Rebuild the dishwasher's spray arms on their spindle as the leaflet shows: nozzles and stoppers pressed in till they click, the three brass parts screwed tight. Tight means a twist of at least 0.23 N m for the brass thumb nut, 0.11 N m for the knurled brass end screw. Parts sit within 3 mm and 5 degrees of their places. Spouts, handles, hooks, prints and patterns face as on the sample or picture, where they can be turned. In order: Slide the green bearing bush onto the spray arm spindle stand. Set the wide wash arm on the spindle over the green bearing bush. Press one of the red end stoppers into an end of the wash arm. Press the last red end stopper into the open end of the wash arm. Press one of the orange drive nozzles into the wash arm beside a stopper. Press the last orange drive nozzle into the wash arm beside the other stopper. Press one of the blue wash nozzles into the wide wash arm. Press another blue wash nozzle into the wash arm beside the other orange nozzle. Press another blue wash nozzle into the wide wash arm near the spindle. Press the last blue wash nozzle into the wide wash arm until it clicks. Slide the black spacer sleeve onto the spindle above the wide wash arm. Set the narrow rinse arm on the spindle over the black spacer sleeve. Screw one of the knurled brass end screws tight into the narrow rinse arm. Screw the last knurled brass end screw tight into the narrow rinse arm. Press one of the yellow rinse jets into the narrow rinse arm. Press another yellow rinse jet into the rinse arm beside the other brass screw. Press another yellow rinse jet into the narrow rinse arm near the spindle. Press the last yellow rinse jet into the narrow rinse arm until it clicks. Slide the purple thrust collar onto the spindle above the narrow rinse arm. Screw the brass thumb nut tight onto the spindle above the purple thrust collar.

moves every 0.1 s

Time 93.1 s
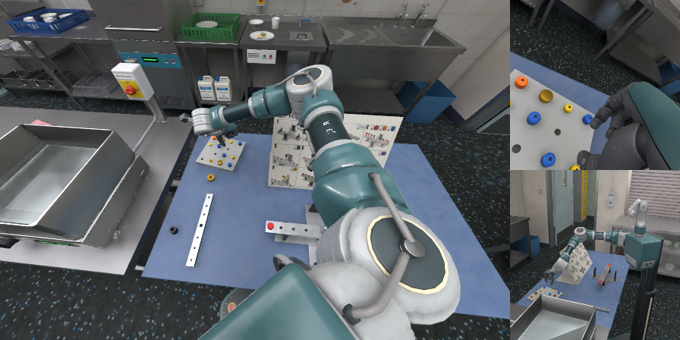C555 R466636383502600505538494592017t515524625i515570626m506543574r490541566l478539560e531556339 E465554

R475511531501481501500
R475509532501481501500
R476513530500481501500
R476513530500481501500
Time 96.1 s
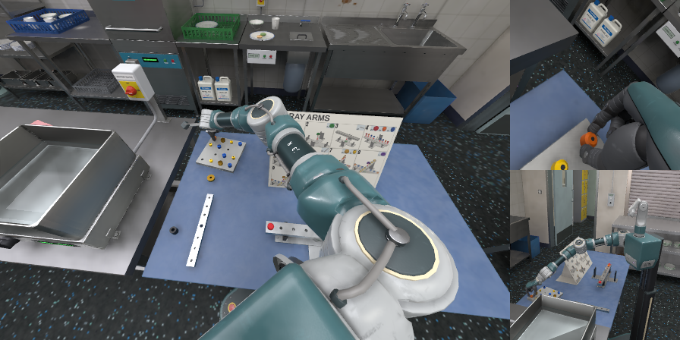C555 R445656408498600504483496598005t515532624i516561625m506543571r490541563l479540557e509572334 E465554

R500496498m500500497
R500492498m500500497r500500497l500500498
R501486498i502489497m500500497l500500498
R501483496
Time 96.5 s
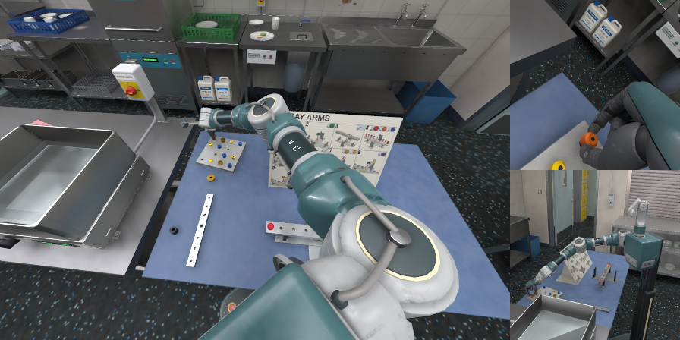C555 R445653408498600504483496598005t515532624i515561625m506544567r490540560l479540554e511570335 E465554

R504481489500501500500m500500497r500501497l500501498
R508482479500503500500
R514483468500504500500
R518485459500505499500m500501498r500501499l500501499
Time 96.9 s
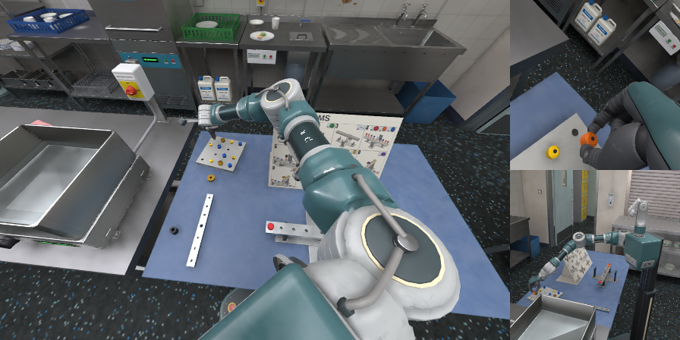C555 R448646401498600505486495599005t515532624i516561626m506544564r490541557l478541552e520562338 E465554

R520487454500505499500
R520490452500505500500
R521493451499505500500r500501499
R522495451499506499500
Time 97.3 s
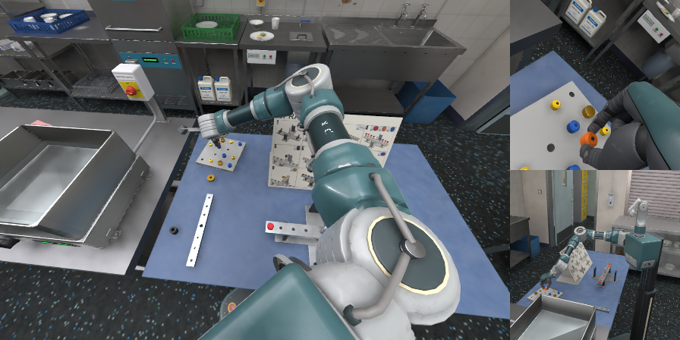C555 R456642385498600506492494600006t515532624i516561626m506545563r490542557l478542551e532555339 E465554

R522496451499506499500
R521498451500505499500
R521499451500505500500
R521500452499505500500
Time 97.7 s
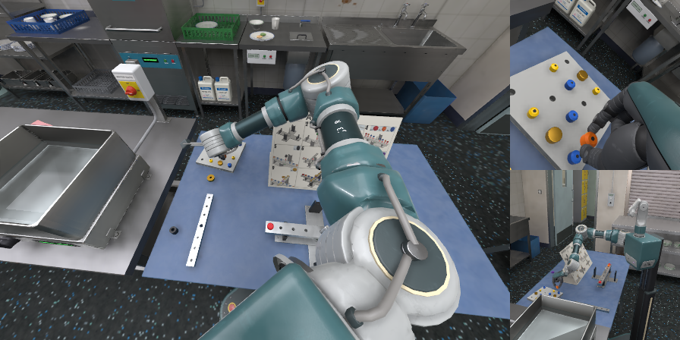C555 R465640365498600506500494600006t515532624i516561626m506545563r490543556l478542551e541554339 E465554

R521500454499505499500
R519501458499505499500e504498500
R514500467499504499500e501497500
R509499477500503499500
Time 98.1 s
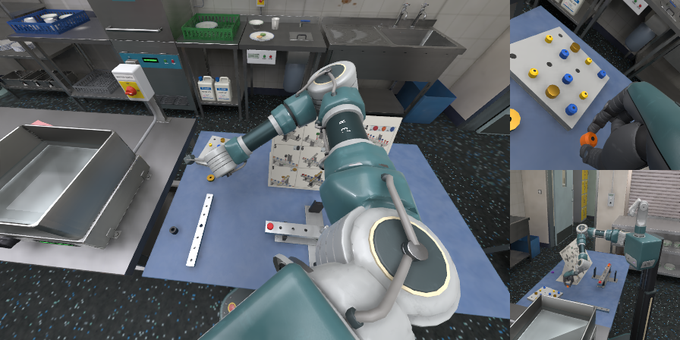C555 R474639347498600505508495600006t515532624i516561626m506545563r490543556l478542551e543554339 E465554

R505500487
hold
hold
hold
hold
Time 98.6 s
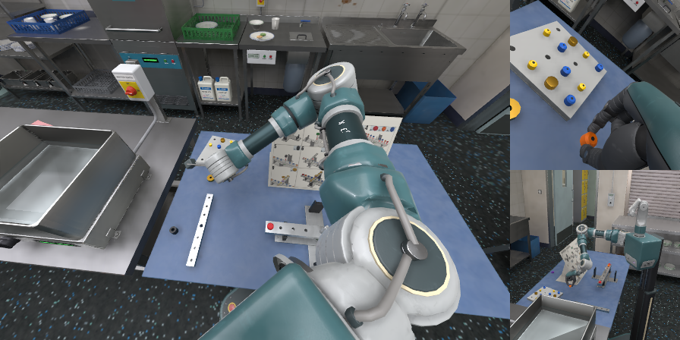C555 R475640344499600505509495599006t515532624i516561626m506545563r490543556l478542551e543555339 E465554

hold
Rt502512496 B500501497
B499505488
B498510476
B496516462
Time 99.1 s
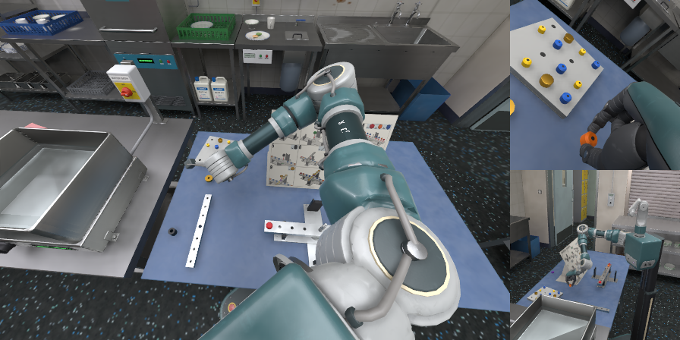C555 R475640343499600505509495599006t516533624i516561626m506545563r490543556l478542551e543554338 E465554

B495521451
B495526441
R500499498 B495530433
B495532426
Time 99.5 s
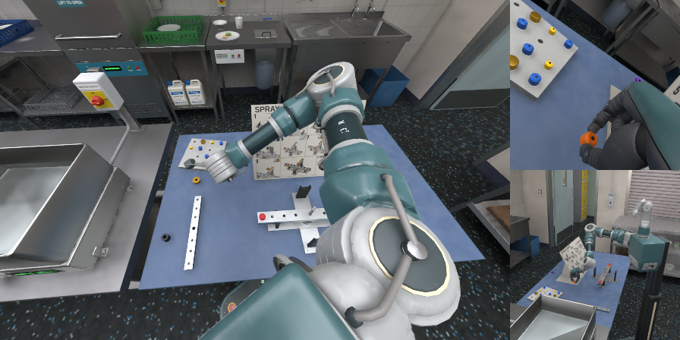C555 R475639343499600505509495599006t516533624i516561626m506545563r490543556l478542551e543554338 E465554

B494533422
B494534420
B494534421
B494533423
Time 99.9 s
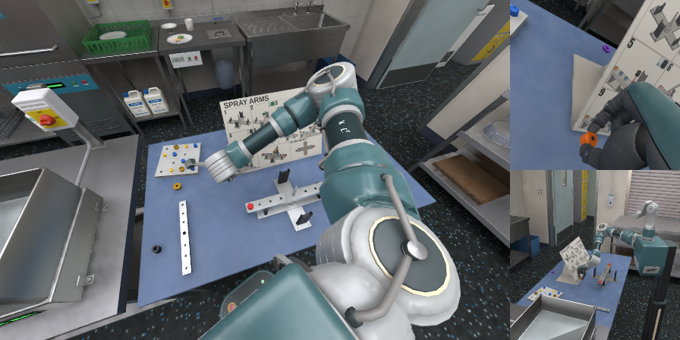C555 R475640344499600505509495599006t516533624i516561626m506545563r490543556l478542551e545554336 E465554

B495531427
B495529434
B496525443
B496520453
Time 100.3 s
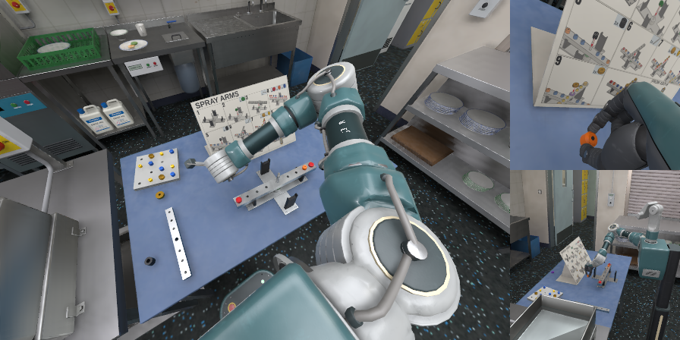C555 R475640344499600505509495599005t516533624i516561626m506545563r490543556l478542551e543555339 E465554

B497515464
B498510477
B499504490
hold
